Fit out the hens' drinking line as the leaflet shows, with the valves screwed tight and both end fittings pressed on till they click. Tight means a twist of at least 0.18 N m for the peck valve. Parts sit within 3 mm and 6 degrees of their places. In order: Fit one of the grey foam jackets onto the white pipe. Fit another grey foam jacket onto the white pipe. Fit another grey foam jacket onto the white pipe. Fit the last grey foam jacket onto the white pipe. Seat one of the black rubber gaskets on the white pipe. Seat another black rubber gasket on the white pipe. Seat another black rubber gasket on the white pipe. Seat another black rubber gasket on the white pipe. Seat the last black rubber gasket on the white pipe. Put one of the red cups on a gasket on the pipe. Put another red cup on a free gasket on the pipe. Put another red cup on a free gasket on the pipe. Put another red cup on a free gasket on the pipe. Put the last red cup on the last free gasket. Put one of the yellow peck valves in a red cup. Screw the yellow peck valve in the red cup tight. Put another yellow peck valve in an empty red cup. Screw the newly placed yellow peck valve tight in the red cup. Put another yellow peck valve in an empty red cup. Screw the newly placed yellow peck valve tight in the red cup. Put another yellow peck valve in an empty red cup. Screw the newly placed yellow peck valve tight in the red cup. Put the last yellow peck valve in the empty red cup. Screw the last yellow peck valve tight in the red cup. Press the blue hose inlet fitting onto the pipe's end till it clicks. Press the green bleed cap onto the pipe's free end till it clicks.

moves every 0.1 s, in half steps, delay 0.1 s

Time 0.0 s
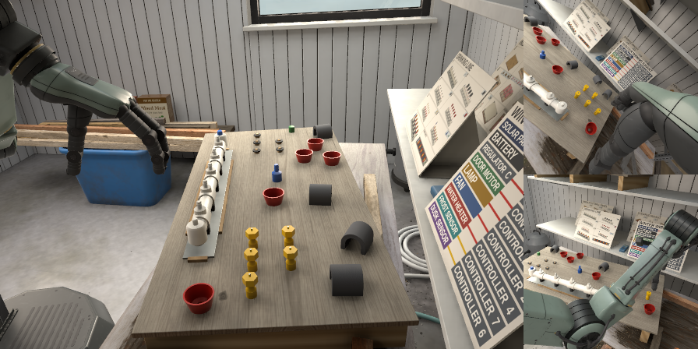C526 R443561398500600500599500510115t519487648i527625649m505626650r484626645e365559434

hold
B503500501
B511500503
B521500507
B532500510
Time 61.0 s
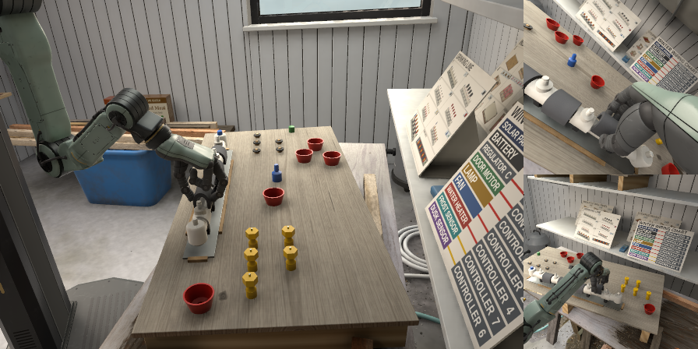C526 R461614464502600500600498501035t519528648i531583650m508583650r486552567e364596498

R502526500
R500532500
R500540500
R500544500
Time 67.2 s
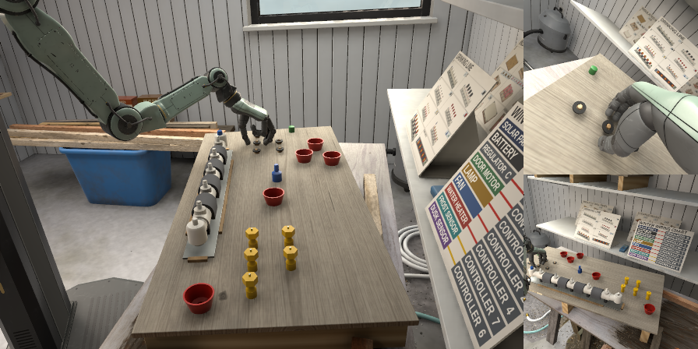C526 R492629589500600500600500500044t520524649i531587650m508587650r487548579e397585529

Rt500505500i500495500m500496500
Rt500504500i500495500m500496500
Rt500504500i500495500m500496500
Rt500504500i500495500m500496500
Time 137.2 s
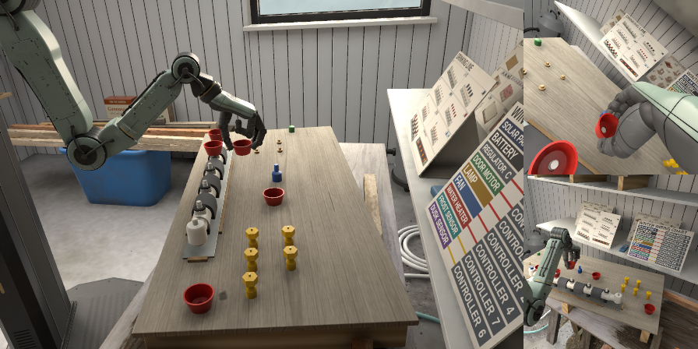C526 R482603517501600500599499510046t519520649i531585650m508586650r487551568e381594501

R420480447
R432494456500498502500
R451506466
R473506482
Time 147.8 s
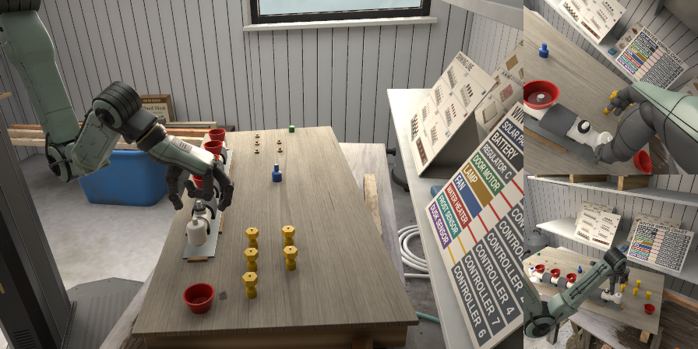C526 R464606437500600501600500496076t519508648i531604650m508604650r487548580e379594484

R507520398498506498500
R507522398498506498500
R507522398498508500500
R507526398498506500500
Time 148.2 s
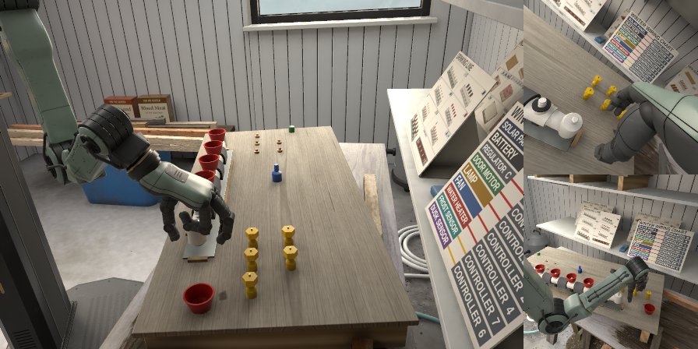C526 R466610414500600501600500491076t519508648i531604650m508604650r487548580e384590473

R506530402498504498500
R507532423498504498500
R504532448
R502520475
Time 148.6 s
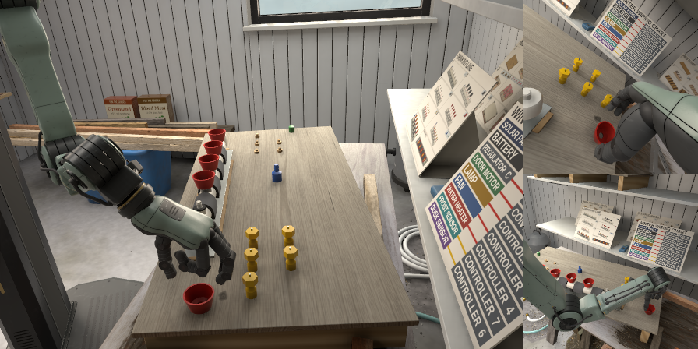C526 R467617395500600501599500488076t519508648i531604650m508604650r487548580e389585461

R503506493
hold
hold
R500520502t500503500i500499500m500498500
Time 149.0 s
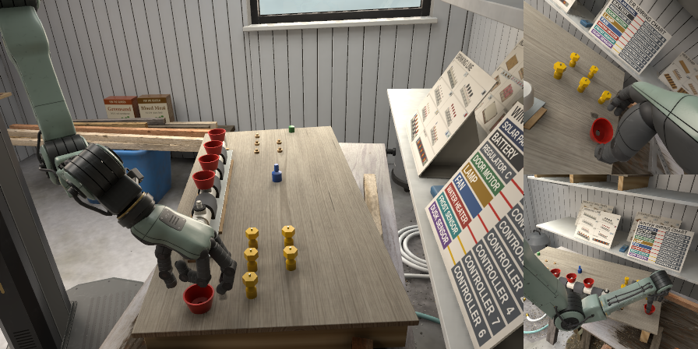C526 R467619393500600500599500488076t519508648i531604650m508604650r487548580e389584459

R500538502t500506500i500495500m500495500
R500536502m500495500
R500526500t500505500i500495500m500495500
R500514500t500504500i500495500m500495500
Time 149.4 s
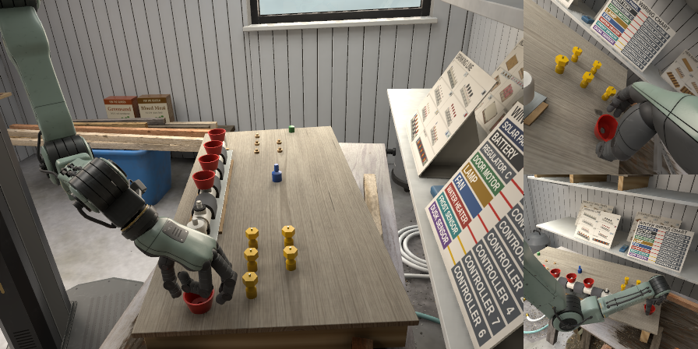C526 R467625393500600500599500488066t519514648i531599650m508599650r487548580e388585461

Rt500504500i500495500m500495500
Rt500504500i500495500m500495500
Rt500504500i500495500m500495500
Rt500504500i500495500m500495500
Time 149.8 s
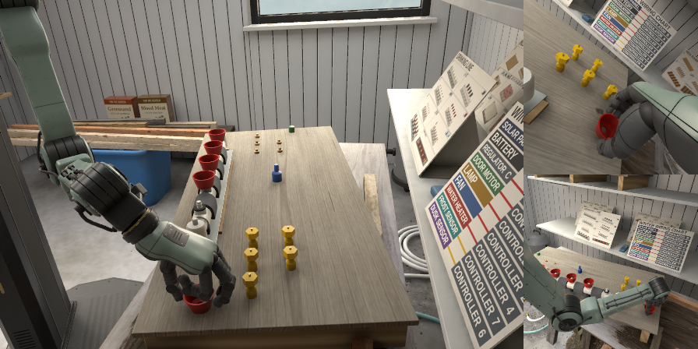C526 R467627393500600500599500488055t520519648i531593650m508592650r487548580e388585461

Rt500504500i500495500m500495500
Rt500499500i500494500m500499500
Ri500494500m500501500
Rt500502500i500499500m500499500
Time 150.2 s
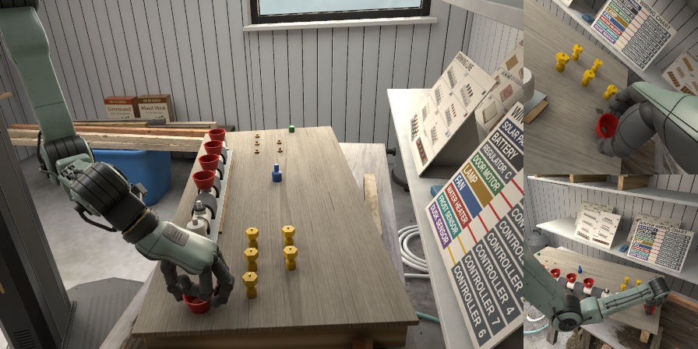C526 R467627393500600500599500488050t519519649i531587650m508589650r487548580e388585461

Rt501508499i499499499m500496499r500500498
Rt501513499i499498499m500494499r500500496
Ri499496499
Ri500494499m500494499r500500496
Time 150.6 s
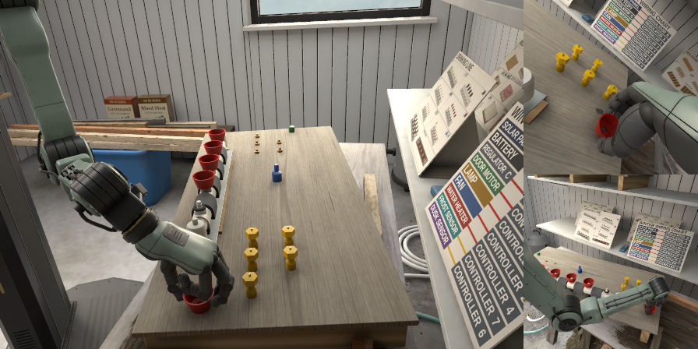C526 R467627393500600500599500488047t520522649i531587650m508588650r487548577e388585461

Rr500500497
Rr500500497
R500490500i499495499r500501497e500490502
R500472500e500474502
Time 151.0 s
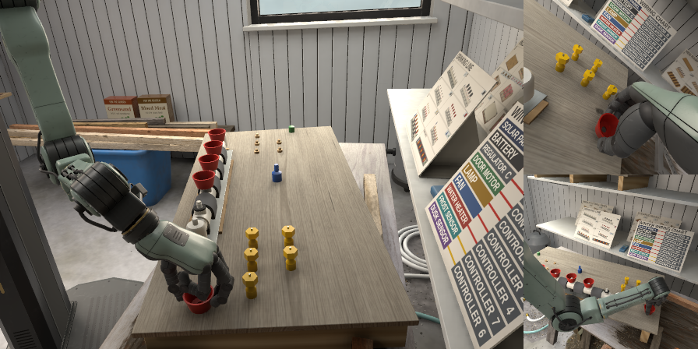C526 R467626393500600500599500488047t520521649i531586650m508588650r487548573e388585461

R500458500r500501497e500462500
R498454500e500460500
R498456500r500501497e500460500
R500464500e500460502
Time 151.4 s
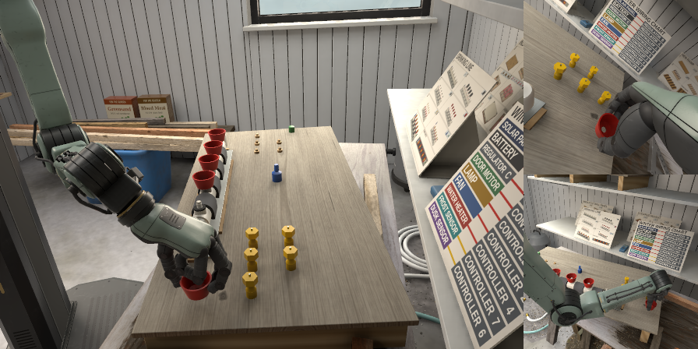C526 R467617393500600500599500488047t520521649i531586650m508588650r487550569e388578461

R500480502e498470502
Rr500502499
hold
hold
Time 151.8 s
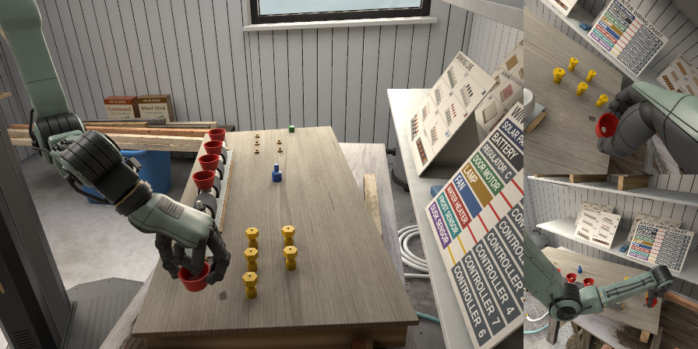C526 R467614393500600500599500488047t520521649i531586650m508588650r487552567e388572461

hold
R500494502
R499476521
R496458544500498500500
